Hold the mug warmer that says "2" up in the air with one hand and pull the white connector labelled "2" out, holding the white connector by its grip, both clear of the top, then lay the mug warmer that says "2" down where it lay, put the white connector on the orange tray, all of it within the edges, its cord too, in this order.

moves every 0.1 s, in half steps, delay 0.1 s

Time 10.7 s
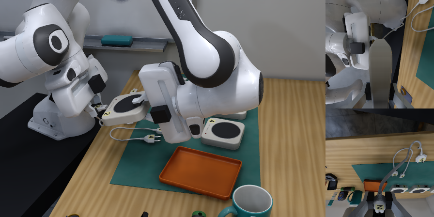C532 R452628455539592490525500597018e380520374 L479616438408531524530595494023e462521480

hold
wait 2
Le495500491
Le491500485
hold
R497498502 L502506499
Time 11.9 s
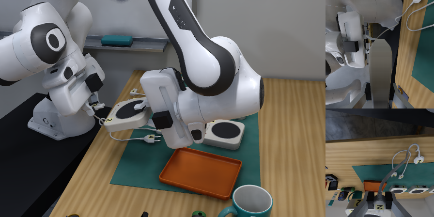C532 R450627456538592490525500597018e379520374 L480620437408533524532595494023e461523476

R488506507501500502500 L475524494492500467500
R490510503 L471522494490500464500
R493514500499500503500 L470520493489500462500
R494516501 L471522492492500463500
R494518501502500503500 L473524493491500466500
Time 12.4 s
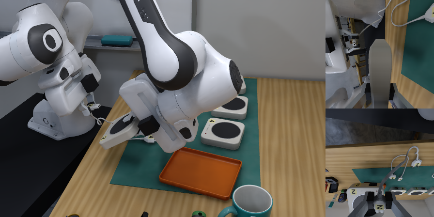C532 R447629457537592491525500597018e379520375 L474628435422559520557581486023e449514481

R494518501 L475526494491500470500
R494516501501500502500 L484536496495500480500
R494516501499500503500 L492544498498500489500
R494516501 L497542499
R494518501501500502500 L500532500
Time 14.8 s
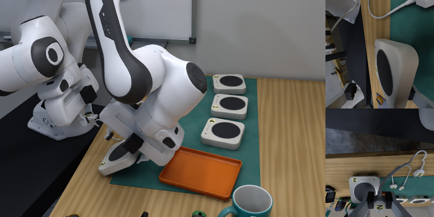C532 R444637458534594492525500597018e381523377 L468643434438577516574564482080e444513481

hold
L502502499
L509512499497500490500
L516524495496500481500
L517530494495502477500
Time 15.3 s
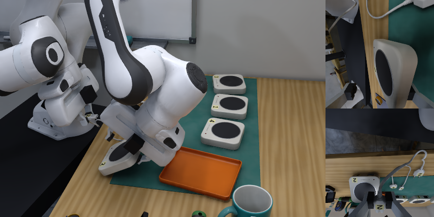C532 R444637458534594492525500597018e381523377 L470645434441580514577561481080e443513480

L519532496494500478500e494502490
L515530498495500480500
L514526496496500481500
L511518495496500486500
L511510498498500492500
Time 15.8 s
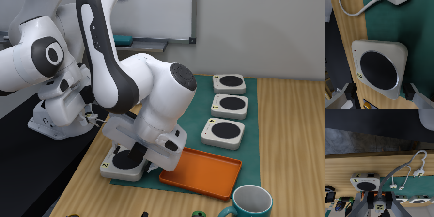C532 R444637458534594492525500597018e381523377 L474652432456589511586546478080e443513477

L512504497
L514498496
L514480501
L518460506
L526438512499500498500
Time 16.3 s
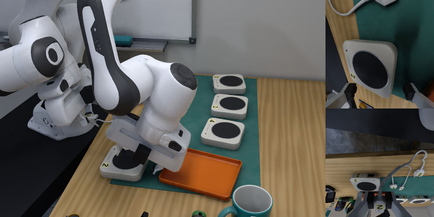C532 R444637458534594492525500597018e381523377 L477652432458590510588543478080e443513478

L532428522498500497500
R501498502 L544432546494498494500
R506494506501500502500 L554444570491498494500
R520486514500502504500 L562452586489498490500
R535474523501502506500 L568454592488496488500
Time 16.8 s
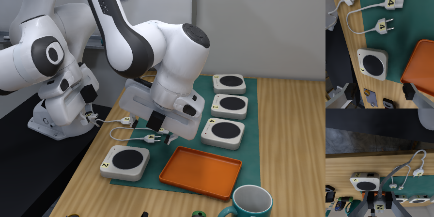C532 R445636459533594492525499597018e381523377 L488635442463593505590538477080e434508492

R554462535503504510500 L568456597488496488500
R569452545505504511500 L570456596487496487500
R575446550506504513500 L570456596487496487500e480498547
R573444551506504513500 L570456596487496487500
R570444546505504511500 L571456597487498487500
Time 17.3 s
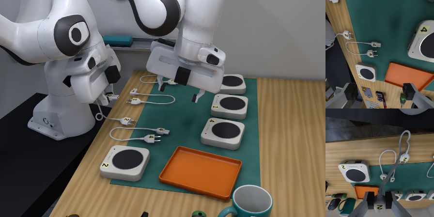C532 R462624470522597494528500596018e391531381 L508621470475596490594522476080e426506508

R563444542505504509500 L568456597488498488500
R552442536506502506500 L570456596488496488500
R542444526505502504500 L570456596487496487500
R531442516504502500500 L571454597487496487500
R521442508505502497500 L566458593488496488500
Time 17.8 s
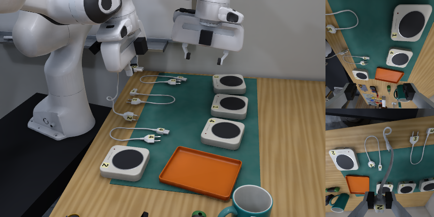C532 R476610479515599497530498595018e397540385 L526610494486597479597509476080e426506512

R514442503505500497500 L549470569492496491500
R508442502506500494500 L529482541496498493500
R507440500506500494500 L515492517
R507442500504500495500
R508442498505500497500 L500500500500498500500
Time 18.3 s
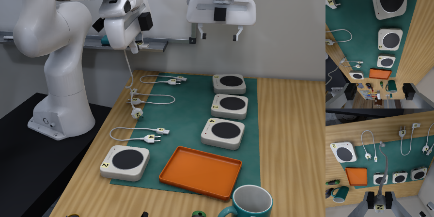C532 R480592480519598502531492595018e396538384 L537602510493596471597500478080e431507511

R510442497505500497500
R518442491504500495500
R524452485504500495500
R528472476504502495500
R534490468504502495500
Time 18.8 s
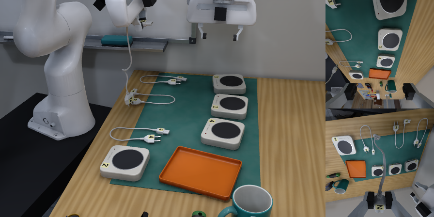C532 R483578478523597506530487594018e396536382 L537602510493596471598500478080e431507511

R544500461501502495500
R552500454501502495500
R560498445503502493500
R568498435504502491500
R576498428504502491500
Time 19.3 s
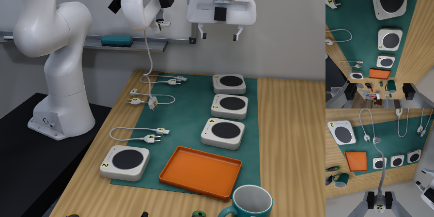C532 R496577467528596508531483594018e398533377 L537602510494596471598500478080e431507511

R579500426504502491500
R584500423504504491500
R584498423504504491500
R581498425504502491500
R577498427504502491500
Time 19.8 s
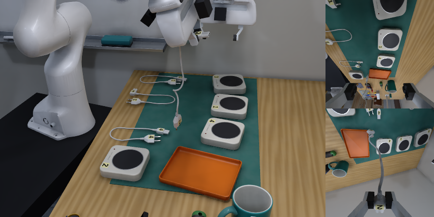C532 R520577444537592510532477592018e405534368 L537602510494596471598500478080e431507511

R571498436504502491500
R564500443504502491500
R554500451503502493500
R546498456501502495500
R538500466501502495500 L500500500
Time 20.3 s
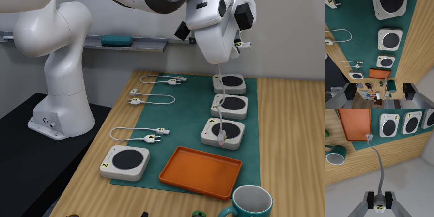C532 R538576427543589512531472591018e411538364 L537602510494596471598500478080e431507511

R528500473
R519500481501502497500
R510500489
R505500497
hold
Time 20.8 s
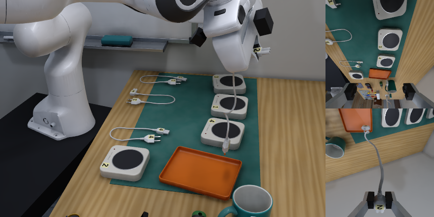C532 R543576422546588513532471590018e413540363 L537602510494596471598500478080e431507511

R500500500
hold
hold
hold
hold
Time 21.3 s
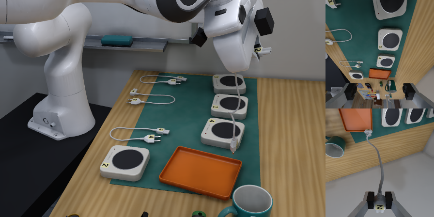C532 R544576422546588512532471590018e413540363 L537602510493596471598500478080e431507511

hold
hold
hold
hold
hold
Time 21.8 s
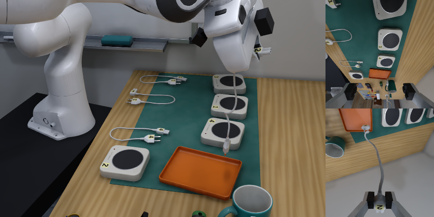C532 R544576422546588512532471590018e413540363 L537602510493596471598500478080e431507511

hold
hold
hold
hold
hold
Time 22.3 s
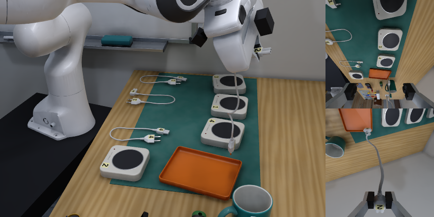C532 R544576422546588512532471590018e413540363 L537602510493596471598500478080e431507511

hold
hold
hold
hold
hold
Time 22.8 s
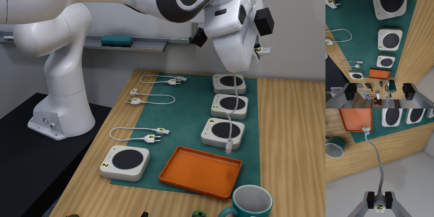C532 R544576422546588512532471590018e413540363 L537602510493596471598500478080e431507511

hold
hold
R500502500
R499510498499500503500
R499522498
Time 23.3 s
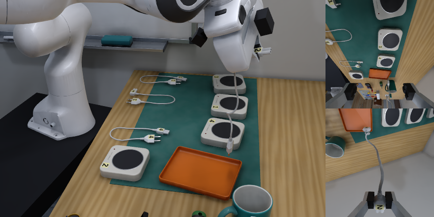C532 R544577422546588512532471590018e413541363 L537602510493596471598500478080e431507511

R500538496497500507500
R498548497496500509500
R496552498496500509500
R491550501495502510500
R482550509494502513500
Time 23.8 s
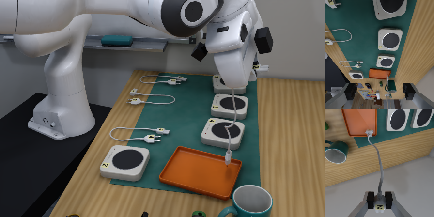C532 R543588421539591510534476591018e415544364 L537602510494596471598500478080e431507511

R471550518495500515500
R460550527493500516500
R457550529492500517500
R457552529492496517500
R459550525493492516500
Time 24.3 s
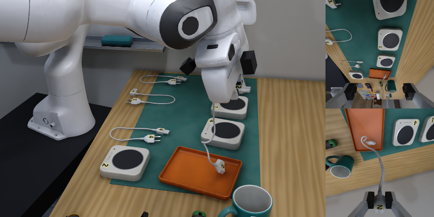C532 R535601426527596504537486592018e415546367 L537602510493596471598500478080e431507511

R462552518493484516500
R468554513494476513500
R474556504494468509500
R478556499494462506500
R482556494496456505500
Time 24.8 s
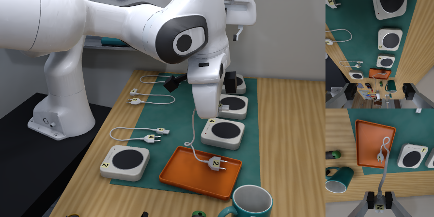C532 R525615431515599501520496598018e416548369 L537602510493596471598500478080e431507511

R489554490498452504500
R496552486498450504500
R502550485498450504500
R508546483498450504500
R514542484498450501500
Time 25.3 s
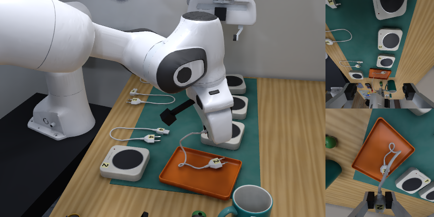C532 R523630428510599503473500596018e419550365 L537602510494596471598500478080e431507511

R519540481500450500500
R521540480501452502500
R522538482501454502500
R520540483500456500500
R514548489500468500500
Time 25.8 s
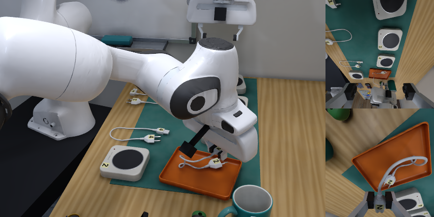C532 R528641423506600506431499573018e424560362 L537602510494596471598500478080e431507511

R508556493500484500500
R503556498
R502546499
R500532500
R500520500
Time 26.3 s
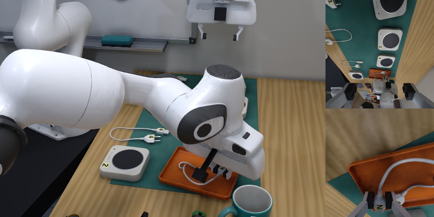C532 R530655421505600507421499561018e427570362 L537602510494596471598500478080e431507511

hold
hold
hold
R500500500
R500500500500498500500
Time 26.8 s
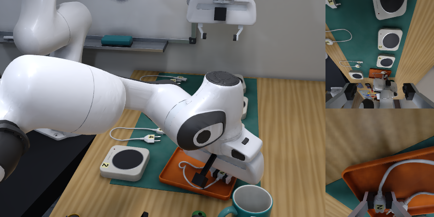C532 R530657421505600507421500561018e427571362 L537602510494596471598500478080e431507511

hold
R500500500
R500500500500500500511
hold
hold
hold
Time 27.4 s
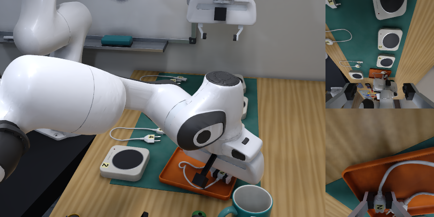C532 R530658421505600507420500560022e427571362 L537602510493596471598500478080e431507511

hold
hold
hold
hold
R500486500
R500470500
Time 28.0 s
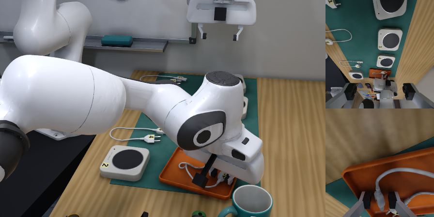C532 R530658421505600507420500560029e427571362 L537602510493596471598500478080e431507511

R499448498500502500500
R495438496
R486432488500506500500
R474436476500512500500
R460438461500518500500
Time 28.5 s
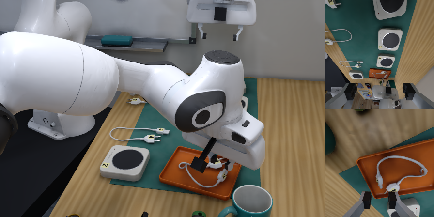C532 R528644420505600507422500562029e425560360 L537602510493596471598500478080e431507511

R452440452501524502500
R447442448499526503500
R446444446499526503500
R443444445498524501500
R445446447498524501500
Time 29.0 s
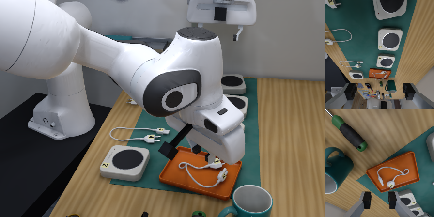C532 R515628408507600506437500578029e413536351 L537602510493596471598500478080e431507511

R451452455499522503500
R463460462501518502500
R474474473501512502500
R484484486499506503500
R492494495
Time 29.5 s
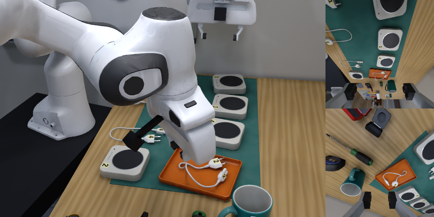C532 R504616396508600505453500588029e399521346 L537602510493596471598500478080e431507511

hold
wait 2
R500500500 L500500500
hold
hold
R500500500500502500500
